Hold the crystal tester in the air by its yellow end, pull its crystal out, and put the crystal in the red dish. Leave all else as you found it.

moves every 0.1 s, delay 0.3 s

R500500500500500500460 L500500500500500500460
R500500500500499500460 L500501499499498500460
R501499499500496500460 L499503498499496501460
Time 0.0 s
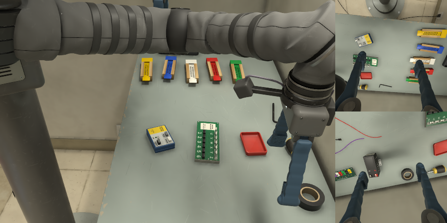C538 R553611350500600500512500599124e508572415 L498593447500600500512500599124e458520520

R502498499501492500500 L499507495497491502460
R503496498502487499460 L499511492496486504478
R503495497502483499460 L498515490494481505500
R503494497503481498460 L498518488493478506500
R503495496502479499481 L498519487492476506500
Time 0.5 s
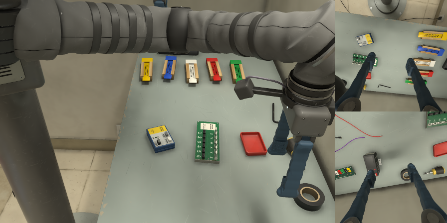C538 R554611349500600501505499600068e508570414 L497594446499600498504502600076e459522521

R504494496503479498500 L498519487492475506500
R504495496502478499500 L498519487492474506500
R504494497503478499500 L498519487492474506500
R504494497503478499500 L498519487491475506500
R504493497503478499500 L498519486491475506500
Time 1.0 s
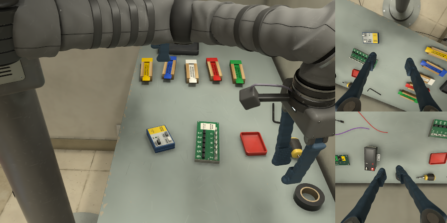C538 R555608348502600505479496598026e511564413 L497601441493599487473511596076e461532523

R504494496502479498500 L498519486491475506500
R504494496502479498500 L498519486492475507500
R504494496502479498500 L498519487492475507500
R503494496503478499500 L498519486492475507500
R503494496503478499500 L498518487492475506500
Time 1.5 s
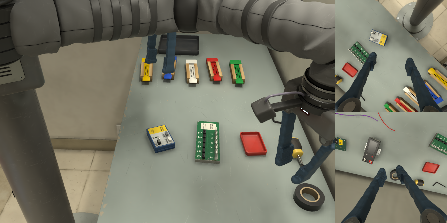C538 R557606347501600509452493587026e513556411 L496608436492596473442517580076e460544526

R503494497503478499500 L499519487492475506500e492537510
R504494497502478498500 L499519487492475506500
R504493497502478498500 L499519486491475506500
R504494496502478498500 L499518486491475506500
R504494496503478499500 L499519487492475506500
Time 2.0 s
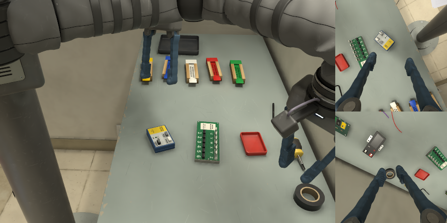C538 R558604345500599513426491567026e514549408 L495616430495591460416518551076e459557529

R503494496503479499500 L499519487492475506500
R504494496503479499500 L499519487492475506500
R503494496502479499500 L499519487492475506500
R504494496502478498500 L499519488492474506500
R503494497503478498500 L499519487491474506500
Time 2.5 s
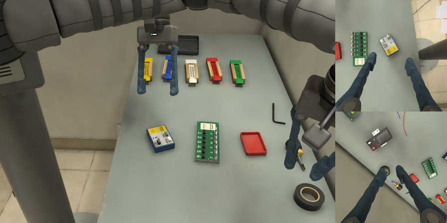C538 R559602344498599516412490546026e516541404 L495623425502587451404515523076e455570531

R503494496503478498500 L499518487491474506500
R503494496503479499500 L499518487491475506500
R504494496502479499500 L500517488492476506500
R503495497502482499500 L499515490493480505500
R502496497501486499500 L500512492495484504500
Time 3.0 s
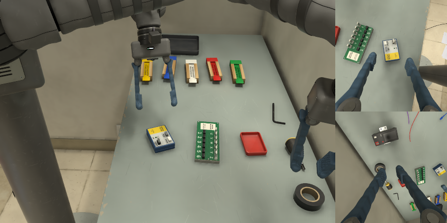C538 R561599342494598519402491516026e516535399 L494631420514581443401506485076e450583532

R502497499501491499500 L500508495497489502500
R501498500
hold
hold
hold
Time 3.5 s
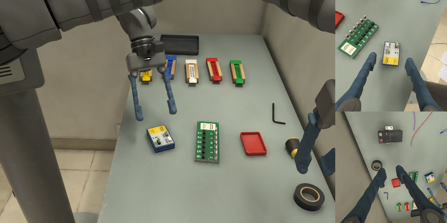C538 R562598342492598519400492500026e517531396 L494634418520579442405500467076e446591531

L500501500
L500505499
L501510497
L503518495
L504524493
L504527492500499500500
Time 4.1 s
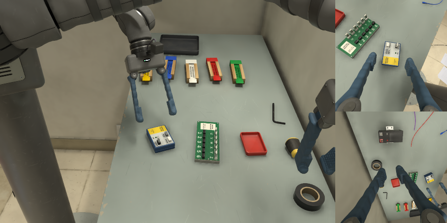C538 R561598341492598519400492500026e517531396 L495636417521579442406500467076e446591531

L504525493
L503519494
L502512497
L501506498
hold
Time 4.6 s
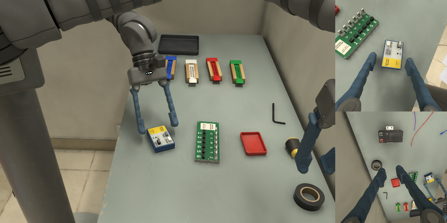C538 R561598341492598519400492500026e517531396 L496644415521579442406500466076e445596527

hold
L500501500500500500460
L500500500500500500460
L500500500500500500460
hold
L500500500500500500460
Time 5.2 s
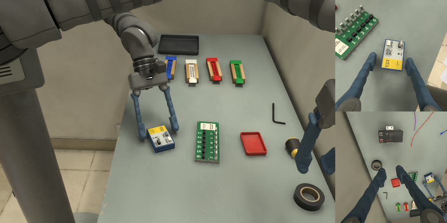C538 R561598341492598519400492500026e517531396 L496646414521579442406500466072e445597527

L500500500500500500490
L500500500500500500490
L500500500500500500490
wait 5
R498501503500497500500 L501495500
R496503507501495500500 L502490498
R492506514502490499500 L506479496
R488508521502485499500 L510471492500499500500
R485511527502481499500 L519467485500496500500
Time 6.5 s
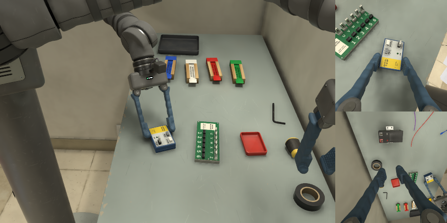C538 R561598342492598519400492498026e516531397 L496645414521579442406500466054e445597527

R482512530502479499500 L527468479500493500500
R481512531503478499500 L538472471500489500500
R481512531503478499500e486491525 L545477466499487500500
R481512531503478499500 L550480462499485499500
R482512531503478499500 L553482460499483499500
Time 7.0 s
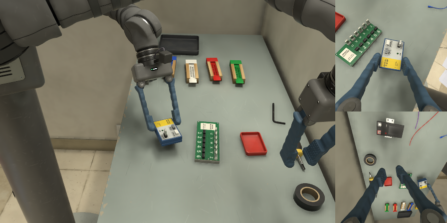C538 R556602350490598520403494478026e513529405 L502635410523579443408500462054e453591521

R482512532503477499500 L554482459500483499500
R482512532503477499500 L553483459500483499500
R482512531502478499500 L551483461500483499500e522478442
R482512529502480500500 L548484464500484499500e520470447
R485509524502483500500 L539487471500487499500e517468457
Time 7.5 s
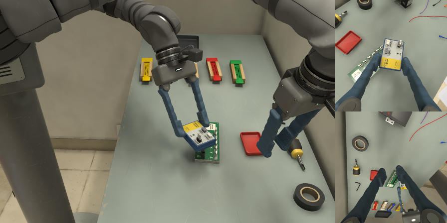C538 R549606362486597520413497450026e507527415 L521628395534579449417499445054e463586500

R489507518502487500500 L529490479500490499500e511475468
L518494487e506485481
R497502505
hold
R499500501
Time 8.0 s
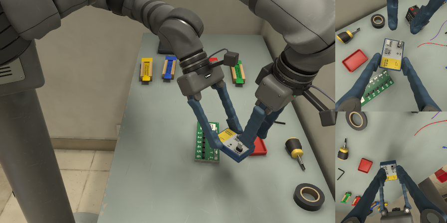C538 R543610372482597518428500430026e502526422 L537623382542579456428500430054e469576484

hold
hold
R500503500
R500507500
R501512500
R501516500
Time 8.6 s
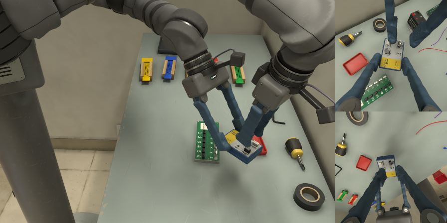C538 R543610373482597518429500430026e502526422 L539622382543579456429500430054e470576483

R501517500
R500515500
R500510500
R500507500
hold
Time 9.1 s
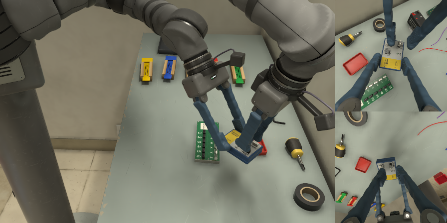C538 R543616373482597518429500430026e503530422 L539622382543579456429500430054e470576483

hold
hold
R500500500500500500474
hold
hold
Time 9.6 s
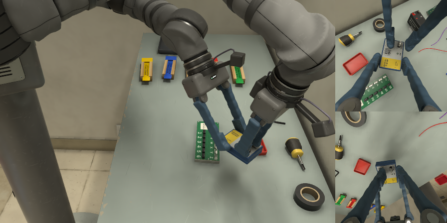C538 R543617373482597518429500430026e504531422 L539622382543579456429500430054e470576483

hold
hold
hold
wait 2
R500499500
R500498500
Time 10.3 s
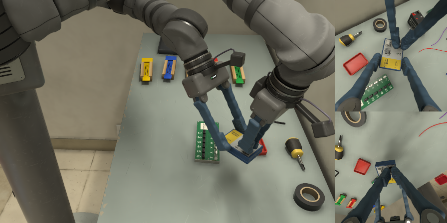C538 R543617373482597518429500430002e504531422 L539622382543579456429500429054e470576483

R500497500
R500496500
R500495500
R500495500
R500494500
R500494500
hold
R500497500 L500500500
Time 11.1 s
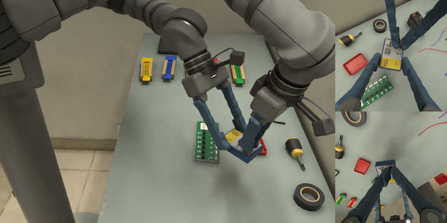C538 R543616373482597518429500430002e503530422 L539622382544578456429500430054e469576484

hold
hold
hold
hold
R500498500 L500501500
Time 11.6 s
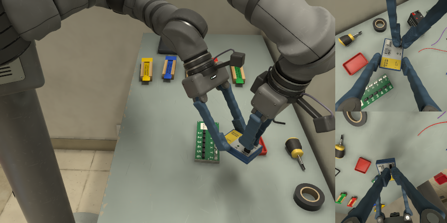C538 R543615373482597518429500430002e503529422 L538622382543579456429500430054e470576483

R500496501 L498502501
R502495504500498500500 L492505506500502500500
R504496509500495501500 L484508512500505500500
R508502518501490502500 L472511522500509500500
R511508526502486503500 L461513530500513500500
R514514533503482504500 L452514536500515500500
R515518537503480504500 L447515539500517501500
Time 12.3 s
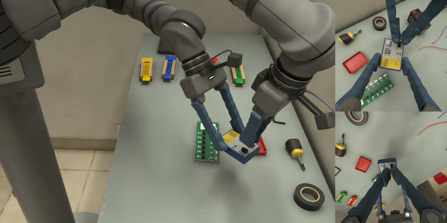C538 R544613374481597518431500428002e503528423 L536624384542579455427500431054e469577488

R516520538503479504500 L445515541500518501500
R517521538503479504500 L444515542500518501500
R517521538503480503500 L445515542500517501500
R517523538503481503500 L446517539500517501500
R515526535502484502500 L453521534500514501500
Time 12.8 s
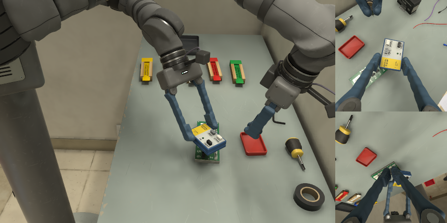C538 R549619387471595515450499413002e503533423 L518629398533579448415501447054e462582511

R514530532502488502500 L461524528500511501500
R512534528501492501500 L472527520500507501500
R511535523 L481528514
R508531518 L489526508
R506523513 L494521505
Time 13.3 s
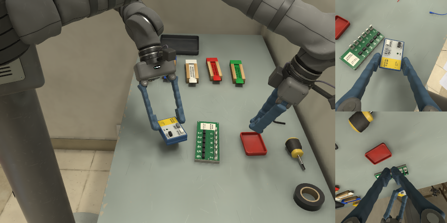C538 R556630401464593510472500404002e506542422 L499638412522579443407501464054e452586527

R503514508 L497514502
R502507504 L499509501
L500504501
hold
hold
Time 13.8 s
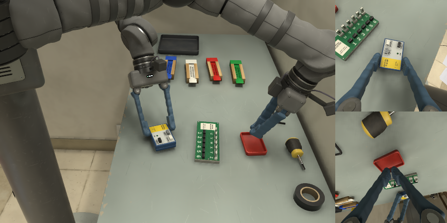C538 R558638406464593510473500404002e506549422 L496645414521579442406500466054e449590528

R500502500
R500505500
R499509500
R499513501
R499514500
R499513500
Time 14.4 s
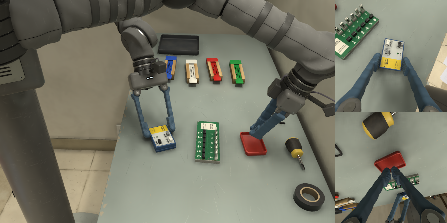C538 R558640406464593510473500404002e507550422 L496646414521579442406500466054e448590528

R500510500
R500507500
hold
R500502500
hold
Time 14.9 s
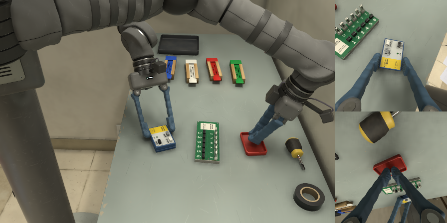C538 R558644407464593510473500404002e507553421 L496646414521579442406500466054e448590528

hold
R500500500500500500510 L500500500500500500522
R500500500500500500507
hold
hold
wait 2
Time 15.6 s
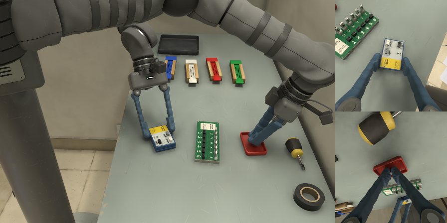C538 R558645407464593510473500404014e507553421 L496646414521579442406500466056e449590528

R500499500 L500498500
R500497500 L500495501
R501491500 L499488504
R503484499e502487498 L497478508
R505474499 L495468513
